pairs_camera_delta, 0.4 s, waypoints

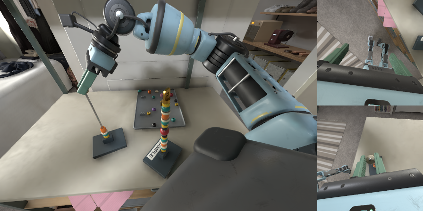R -218 -53 329, -60 76 24, -46 -58 68, 23. L -267 175 67, 0 76 65, 73 -44 52, 110. Base. Head -43 40. Camera 463, 0 -76 -65

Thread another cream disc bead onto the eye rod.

R: position x=+1 y=+81 z=+68 rotation rx=+0.0 ry=+0.0 rz=+0.0 grip=-5 | L: position x=+0 y=+0 z=+0 | base forward=+0 left=+0 turn_left=+0.0 | head pan=+0.1 tilt=+0.0
